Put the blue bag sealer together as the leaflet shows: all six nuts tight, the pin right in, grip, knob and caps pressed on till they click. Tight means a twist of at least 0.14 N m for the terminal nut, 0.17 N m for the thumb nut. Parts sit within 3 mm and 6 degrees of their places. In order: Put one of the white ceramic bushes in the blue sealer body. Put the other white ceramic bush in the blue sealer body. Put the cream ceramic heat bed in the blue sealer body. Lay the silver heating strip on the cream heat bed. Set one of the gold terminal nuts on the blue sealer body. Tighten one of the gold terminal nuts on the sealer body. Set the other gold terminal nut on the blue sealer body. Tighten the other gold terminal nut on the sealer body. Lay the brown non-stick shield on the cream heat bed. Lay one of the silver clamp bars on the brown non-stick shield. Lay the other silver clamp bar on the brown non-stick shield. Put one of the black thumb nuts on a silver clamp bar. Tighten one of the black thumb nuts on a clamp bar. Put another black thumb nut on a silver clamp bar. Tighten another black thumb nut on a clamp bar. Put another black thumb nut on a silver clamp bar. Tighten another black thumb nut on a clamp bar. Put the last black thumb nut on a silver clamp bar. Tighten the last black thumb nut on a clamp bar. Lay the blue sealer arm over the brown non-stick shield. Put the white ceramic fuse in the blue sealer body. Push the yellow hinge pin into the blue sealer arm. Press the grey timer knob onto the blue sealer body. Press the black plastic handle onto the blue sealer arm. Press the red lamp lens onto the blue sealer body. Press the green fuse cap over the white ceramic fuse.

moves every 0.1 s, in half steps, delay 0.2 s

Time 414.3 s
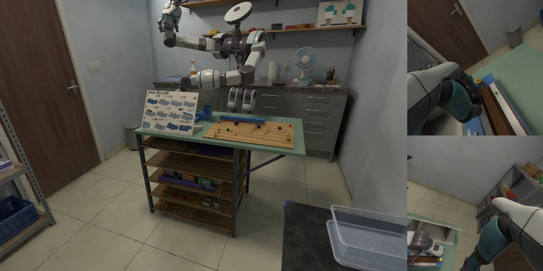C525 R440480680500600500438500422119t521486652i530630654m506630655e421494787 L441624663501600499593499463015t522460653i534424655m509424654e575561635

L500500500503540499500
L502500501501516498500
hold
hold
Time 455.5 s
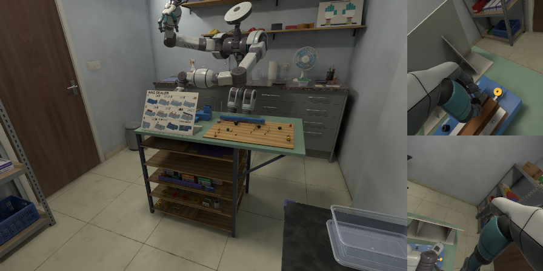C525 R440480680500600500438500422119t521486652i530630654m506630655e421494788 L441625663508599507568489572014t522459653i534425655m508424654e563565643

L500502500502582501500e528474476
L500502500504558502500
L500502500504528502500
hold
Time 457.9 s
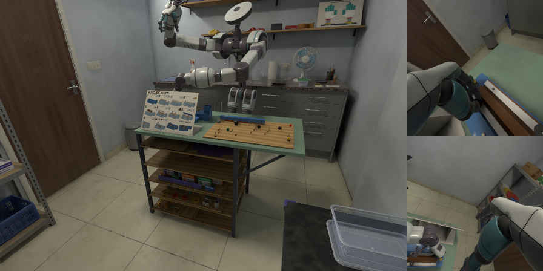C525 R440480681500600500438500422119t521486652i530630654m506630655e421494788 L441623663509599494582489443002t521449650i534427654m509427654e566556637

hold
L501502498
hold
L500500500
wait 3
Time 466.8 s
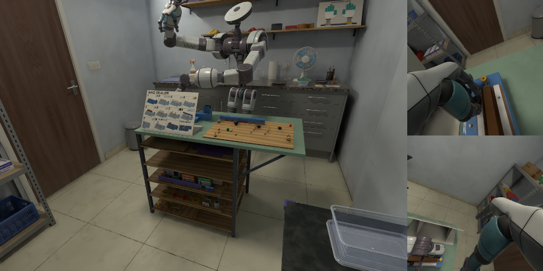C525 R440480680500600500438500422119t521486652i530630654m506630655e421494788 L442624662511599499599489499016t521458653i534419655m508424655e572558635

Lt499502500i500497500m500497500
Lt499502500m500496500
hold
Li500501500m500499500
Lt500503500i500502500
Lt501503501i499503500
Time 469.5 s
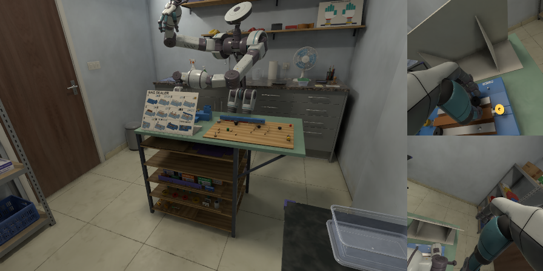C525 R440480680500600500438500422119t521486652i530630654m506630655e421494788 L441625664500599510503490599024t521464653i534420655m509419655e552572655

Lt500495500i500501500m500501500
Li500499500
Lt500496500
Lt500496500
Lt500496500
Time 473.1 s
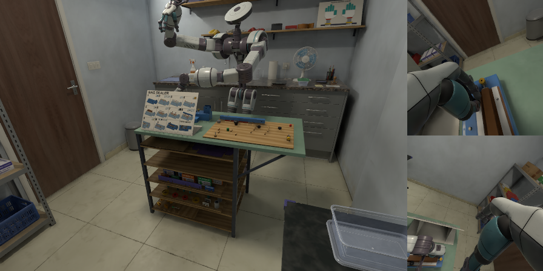C525 R440480680500600500438500422119t521486652i530630654m506630655e421494788 L441623664511599500599489495002t522449650i533430651m509422655e571558635

L498508499500456500500t500508502i500493503m500501499
L499508497500434500500t500515503i501490503m500497500e497534516
L499508497497416501500t500518503i501489503m500497500
L503508499497402501500t500518503m500497500
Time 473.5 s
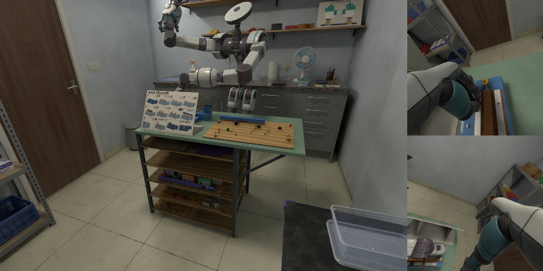C525 R440480680500600500438500422119t521486652i530630654m506630655e421494788 L441623664511599503598489517006t521450651i533426653m509422654e571559636

L504508502497396501500t501516502i500499500m500499500e456534543
L500502500496394500500t500504501e441526551
L499502502496398498500t500497500
L499506502496408498500
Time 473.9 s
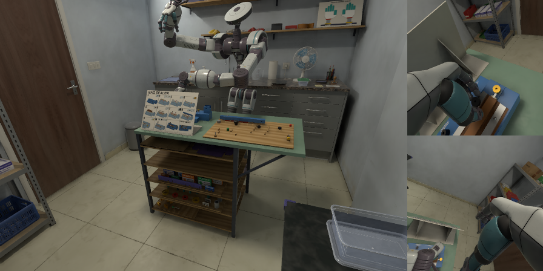C525 R440480680500600500438500422119t521486652i530630654m506630655e421494787 L441624663506599510563489577030t521469653i534419655m509419654e567567642

L498504499496426498500t500496499e446514551
L498502499496460498500
L500502500497486496500t500499500
hold
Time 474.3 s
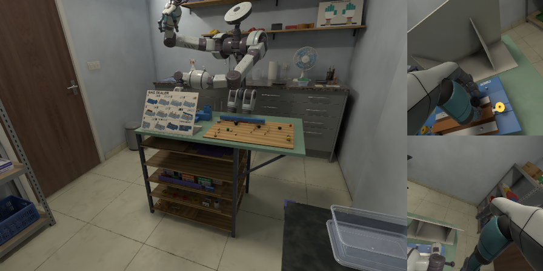C525 R440480680500600500438500422119t521486652i530630654m506630655e421494788 L440625663500599511509489599025t521465653i534419655m509419654e555572654

hold
Lt500498500i500503500m500502500
Lt500495500i500505500m500505500
Lt500495500i500505500m500505500
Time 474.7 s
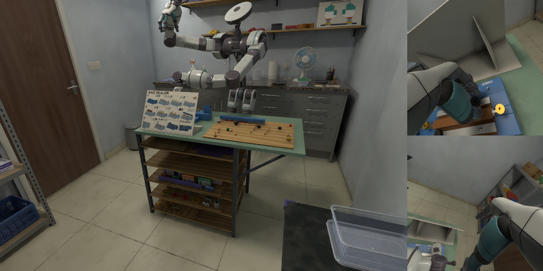C525 R440480680500600500438500422119t521486652i530630654m506630655e422494788 L441625663501599511506489599025t522465653i534420655m509419654e553572655

Lt500495500i500501500m500500499
Lt500494500i500499500m500499500
Lt500494500
Lt500497499i500503499m500501500
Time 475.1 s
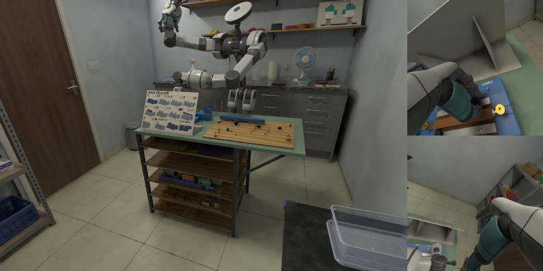C525 R440480680500600500438500422119t521486652i530630654m506630655e421494788 L441625663501599511506489599019t522461654i534422655m509420655e553572655

Lt501486495i499510497m500508497
Lt502475490i498515495m499513494
Lt503469487i497517494m499515493
L500502500499504502500
L503502499500512500500t504471488i497515495
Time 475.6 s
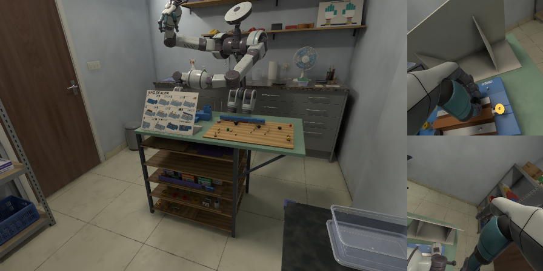C525 R440480680500600500438500422119t521486652i530630654m506630655e421494788 L441625663501599511506489599014t521458653i534424654m509422654e553572655

L503502499500524500500m499515494
L503502499500540500500t503472489
L503500499500554500500
L501500498500566500500e544480455
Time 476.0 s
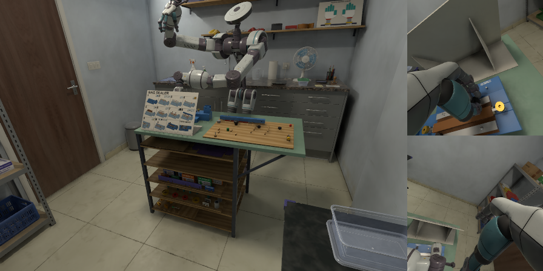C525 R440480680500600500438500422119t521486652i530630654m506630655e421494788 L441625664502599510515490598013t523456653i534424654m508422654e555572653

L500500500502574501500
L499500502502570501500t496472488i497516494m501511495
L497500501502554501500t492472489i497518494m501509496
L496500503502530501500e517488484
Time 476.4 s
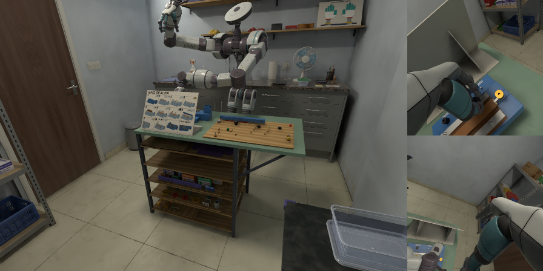C525 R440480680500600500438500422119t521486652i530630654m506630655e421494787 L441625663507599508557490582011t530456653i534423655m507426653e563568645

Lt490473489i497515495m500511495
hold
hold
L500502500500518500500t489474488i497513495
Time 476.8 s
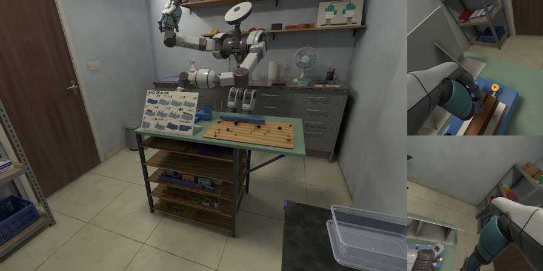C525 R440480680500600500438500422119t521486652i530630654m506630655e421494788 L441624664508599506575490565009t530455653i535426654m508424654e567566642

L500502500500536500500
L500502500500544500500
L498504499502542501500t489474489
L497504501502528501500t488476490
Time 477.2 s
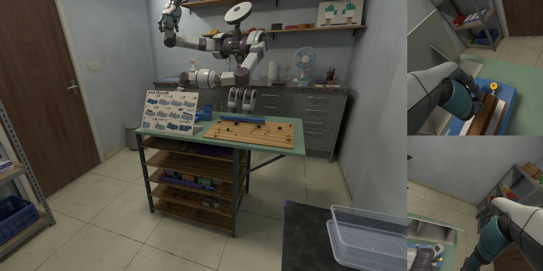C525 R440480680500600500438500422119t521486652i530630654m506630655e421494788 L441624664509599505582490556009t528455652i535425654m507424654e569565640

hold
Lt486477490i496516494
hold
L498502499500500500500
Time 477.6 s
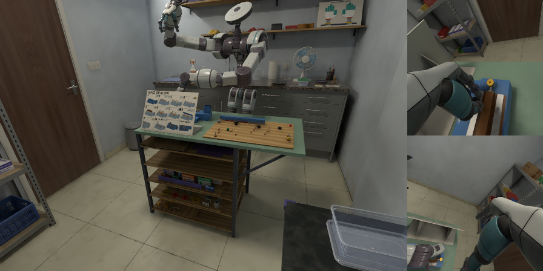C525 R440480680500600500438500422119t521486652i530630654m506630655e421494788 L441624663510599504591489539009t529453652i535424655m507424654e571564638

Lt485476489
L498502499
Lt486478490m502512494
Lt504482492i497516494m501512493
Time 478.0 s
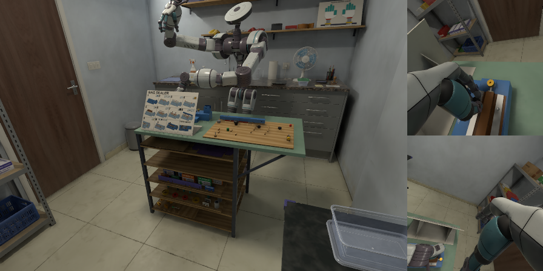C525 R440480680500600500438500422119t521486652i530630654m506630655e421494788 L441624664510599505591488540009t526453652i534424655m507424654e571564638

hold
hold
Lt504484494i498514495m500511494
Lt502493498i499506499m500505498
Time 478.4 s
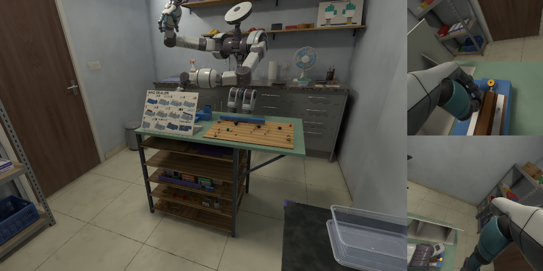C525 R440480680500600500438500422119t521486652i530630654m506630655e421494788 L442624663511599505591488540003t520447649i534423655m508424655e570563638

Lt500501500i499500500m500499500
Li499499500
Lt500501500m500498500
Lt500501500i500499500
Lt500503500i500498500m500498500
Lt500504501i500496500m500496500
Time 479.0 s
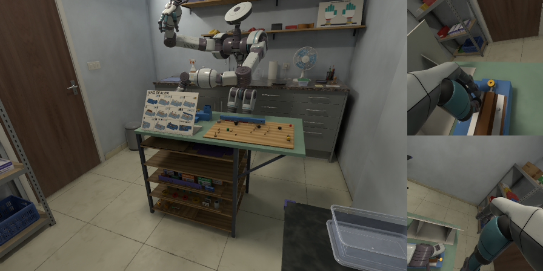C525 R440480680500600500438500422119t521486652i530630654m506630655e421494788 L441624663510599504591489539006t520448649i534422655m508422655e571563638

Lt500505501i500498500
Lm500499500
Lt501505501m500501500
hold
Lt501505502
Lt501506502
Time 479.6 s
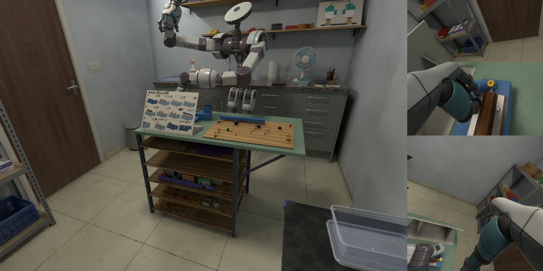C525 R440480680500600500438500422119t521486652i530630654m506630655e421494788 L441624663510599504592489539011t520450648i534419655m508419655e571564638

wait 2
L501486503500502500500t501513504i500498500m500498500
L501464503t502522505i500495500m501494500
L514432494499498502500t501521503i500492499m501492499
L536420482499494502500t500510501e530462470
L570444466500488500500i500497500e561472461
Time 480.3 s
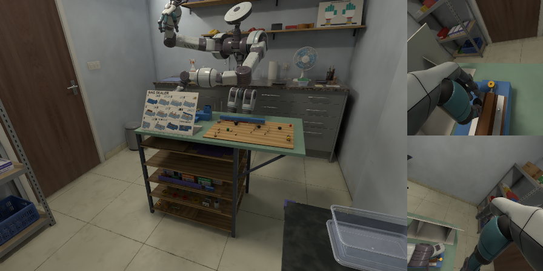C525 R440480680500600500438500422119t521486652i530630654m506630655e421494787 L441620664510599504592489538026t521463652i534417655m508417655e571562637

L600478451500482500500e590492462
L616508446498480499500e606508465
L615514443498478499500e611508470
L615518443500478500500e612506477
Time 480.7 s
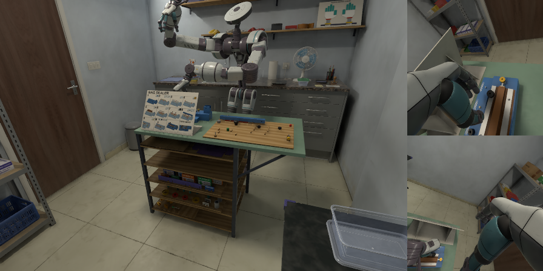C525 R440480680500600500438500422119t521486652i530630654m506630655e421494788 L455609657508600504589491546042t521473653i534411655m509411654e583558630

L615516443500478500500e615502483
L616516446498478499500e615498488
L616516446498480499500e613496493
L616520446498480499500e613494497
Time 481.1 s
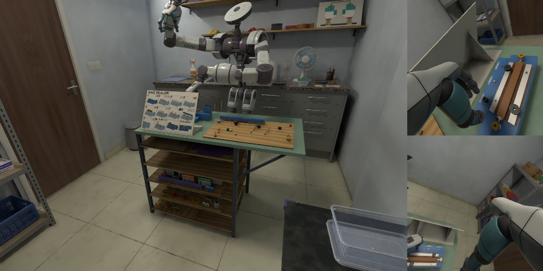C525 R440480680500600500438500422119t521486652i530630654m506630655e421494788 L479612645506600504580493559042t521473653i534411655m509411654e608559625

L613516442498478499500e613488502
L614516445500478500500e610486507
L615516447498480499500e610482512
L615516447498480499500e608478515
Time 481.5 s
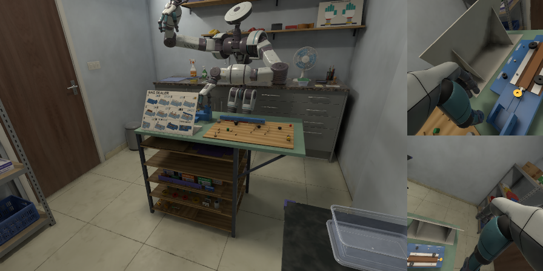C525 R440480680500600500438500422119t521486652i530630654m506630655e422494788 L503615633505600503570494571042t521473653i534411655m509411654e633557624

L612514444497478501500e606472521
L614518445497478501500e604472524
L614516445499480502500e599468529
L615516447500480500500e594464531
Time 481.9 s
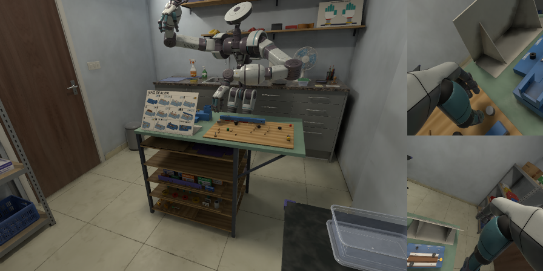C525 R440480680500600500438500422119t521486652i530630654m506630655e421494788 L528618621503600503558496581042t521473653i534411655m509411654e656553627

L614514445498478499500e589460532
L614516445497478501500e583458534
L613516446497480501500
L613516446500480500500
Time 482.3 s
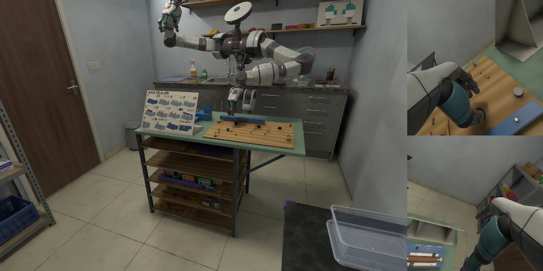C525 R440480680500600500438500422119t521486652i530630654m506630655e421494788 L552621609502600502545497589042t521473653i534411655m509411654e677545634

L611514446499480502500
L605514449497480501500
L593512456497482501500
L567508468498488499500
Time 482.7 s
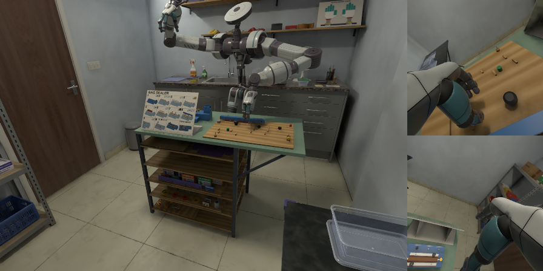C525 R440480680500600500438500422119t521486652i530630654m506630655e421494787 L576625597500600501531499595042t521473653i534411655m509411654e693536642

L544506479498492499500
L521502490
hold
hold
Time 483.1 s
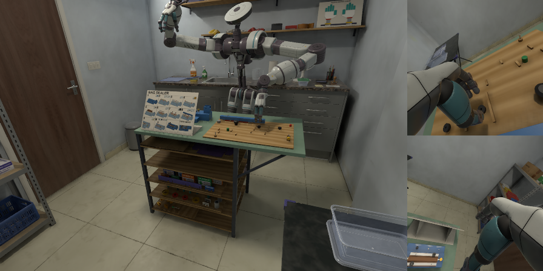C525 R440480680500600500438500422119t521486652i530630654m506630655e421494787 L591626590500600500521500598042t521473653i534411655m509411654e701530647

hold
L499516502t500495500i500504500m500503501
L500532500t500493500i500506500m500504501
L502548501i500506500m500505500
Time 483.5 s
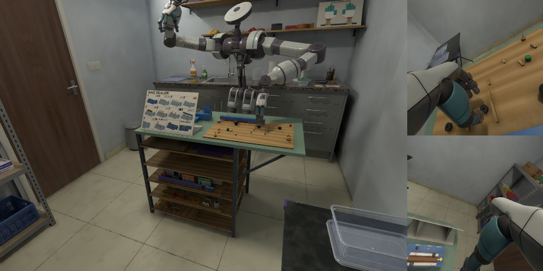C525 R440480680500600500438500422119t521486652i530630654m506630655e421494787 L592626590500600500521500598042t521473653i534411655m509411654e701530647

L503554499500498500500t500495500i500506500m500506500
L500546500t500496500i500506500m500506500
L500532500500500500500t500496500i500506500m500505500
L500514500t500496500i500506500m500506500
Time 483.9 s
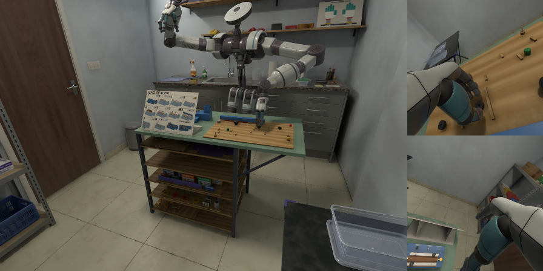C525 R440480680500600500438500422119t521486652i530630654m506630655e421494787 L592635590500600500520500598029t521466653i534418655m509416655e699534646

Lt500495500i500506500m500506500
Lt500498500i500506500m500502500
Lt500500499m500500499
Lt500494498i499502499m500504498
